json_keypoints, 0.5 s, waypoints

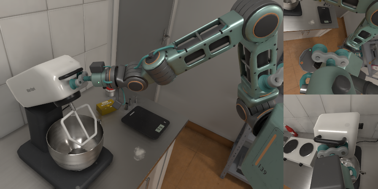R 681 -336 423, 90 -34 -25, -36 -93 -1, 40. L 315 -29 615, -7 -68 -73, -89 -29 35, 40. Camera 645 247 785, -24 -78 -57, -97 21 12
{"right": {"points": [572.8, -295.1, 453.0, 692.1, -308.3, 423.1, 670.7, -364.4, 422.5]}, "left": {"points": [322.6, 52.7, 702.6, 288.0, -37.3, 625.2, 341.5, -19.9, 604.3]}}

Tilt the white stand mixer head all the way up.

{"right": {"points": [620.0, -334.4, 506.7, 739.1, -353.4, 478.9, 715.1, -408.4, 478.7]}, "left": {"points": [322.2, 52.7, 702.6, 287.7, -37.4, 625.1, 341.2, -20.0, 604.3]}}
